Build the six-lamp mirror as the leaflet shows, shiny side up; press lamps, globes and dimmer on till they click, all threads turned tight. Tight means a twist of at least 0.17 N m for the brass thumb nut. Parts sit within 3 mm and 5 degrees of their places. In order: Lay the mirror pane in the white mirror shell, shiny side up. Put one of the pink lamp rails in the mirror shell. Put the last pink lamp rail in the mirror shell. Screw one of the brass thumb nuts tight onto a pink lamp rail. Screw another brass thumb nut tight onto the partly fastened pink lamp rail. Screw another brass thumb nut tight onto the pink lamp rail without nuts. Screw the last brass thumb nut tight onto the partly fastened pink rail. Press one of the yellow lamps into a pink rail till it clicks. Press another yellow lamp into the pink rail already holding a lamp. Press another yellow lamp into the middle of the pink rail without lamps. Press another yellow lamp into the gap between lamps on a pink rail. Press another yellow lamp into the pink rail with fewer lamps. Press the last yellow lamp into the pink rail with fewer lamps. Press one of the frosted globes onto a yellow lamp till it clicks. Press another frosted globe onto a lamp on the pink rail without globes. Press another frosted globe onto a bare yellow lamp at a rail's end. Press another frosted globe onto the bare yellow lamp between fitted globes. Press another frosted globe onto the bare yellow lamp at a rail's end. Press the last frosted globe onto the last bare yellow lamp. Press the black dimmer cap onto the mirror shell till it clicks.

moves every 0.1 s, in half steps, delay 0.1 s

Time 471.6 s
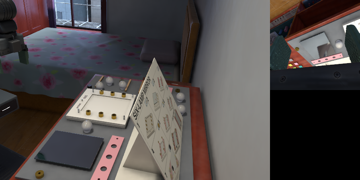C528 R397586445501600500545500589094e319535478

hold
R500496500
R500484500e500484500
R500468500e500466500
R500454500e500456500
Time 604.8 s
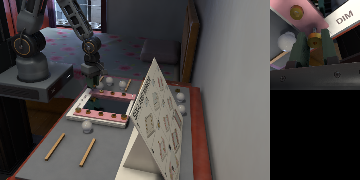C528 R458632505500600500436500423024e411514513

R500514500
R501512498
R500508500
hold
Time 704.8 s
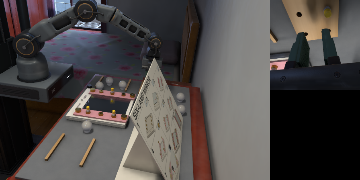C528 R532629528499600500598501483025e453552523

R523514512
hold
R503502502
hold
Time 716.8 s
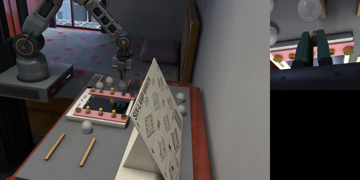C528 R485626515501600500598499483011e425520518

R405486430
R424494444
R445500459
R469502474
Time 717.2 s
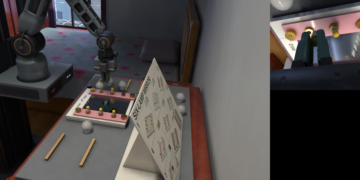C528 R471625504500600500598500483011e413514514

R482500484
hold
hold
R500500500
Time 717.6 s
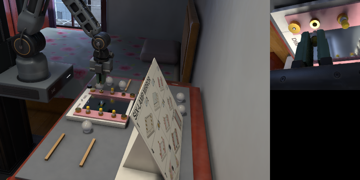C528 R469625503500600499598500483011e412514513

hold
R500502500
R500516500
R500530500
R500530500
R500520500
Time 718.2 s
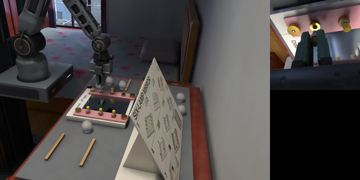C528 R469630503500600500598500483011e415515512

R500514500
R500512500
hold
hold
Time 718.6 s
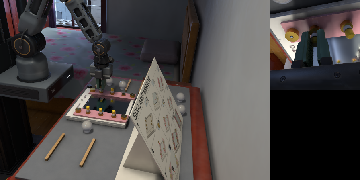C528 R469632503500600499598500483011e417516512

hold
R500512500
R500522500
R500526500
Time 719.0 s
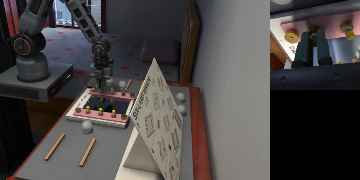C528 R469633503500600499598500483011e418517512

R500530500
hold
R500526500502500501500
R500516500
